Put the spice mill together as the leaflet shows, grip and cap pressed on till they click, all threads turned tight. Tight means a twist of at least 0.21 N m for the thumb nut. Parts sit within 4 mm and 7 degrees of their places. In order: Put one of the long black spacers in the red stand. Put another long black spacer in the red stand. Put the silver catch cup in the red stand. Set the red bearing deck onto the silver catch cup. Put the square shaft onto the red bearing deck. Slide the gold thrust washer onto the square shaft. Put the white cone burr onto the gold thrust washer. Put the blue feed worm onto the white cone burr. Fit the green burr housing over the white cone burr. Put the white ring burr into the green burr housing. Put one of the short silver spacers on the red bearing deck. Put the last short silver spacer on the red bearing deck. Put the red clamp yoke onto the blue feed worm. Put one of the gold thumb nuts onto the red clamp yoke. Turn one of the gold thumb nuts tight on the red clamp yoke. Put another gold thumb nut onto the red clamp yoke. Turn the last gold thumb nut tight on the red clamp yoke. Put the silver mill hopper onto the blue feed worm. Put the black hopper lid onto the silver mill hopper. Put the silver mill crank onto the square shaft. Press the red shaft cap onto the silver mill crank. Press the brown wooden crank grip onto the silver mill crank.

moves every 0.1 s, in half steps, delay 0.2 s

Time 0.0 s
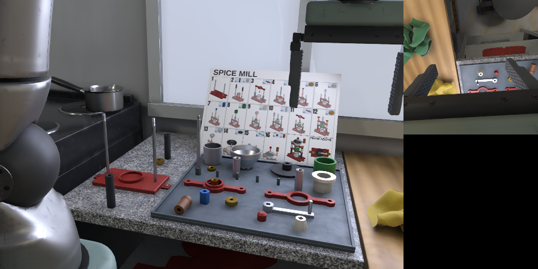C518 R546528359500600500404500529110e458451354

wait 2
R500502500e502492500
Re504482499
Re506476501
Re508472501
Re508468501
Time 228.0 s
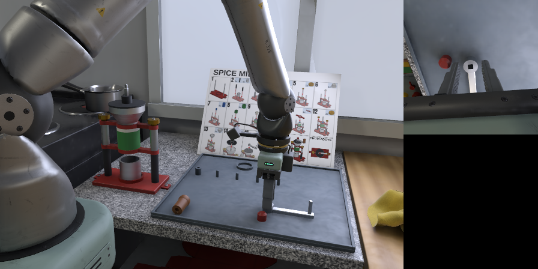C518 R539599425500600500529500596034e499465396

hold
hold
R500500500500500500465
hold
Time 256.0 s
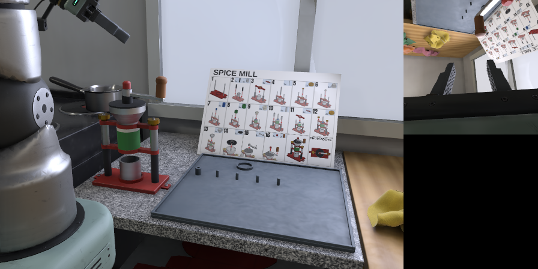C518 R461510447577562518478498597050e438431360

done
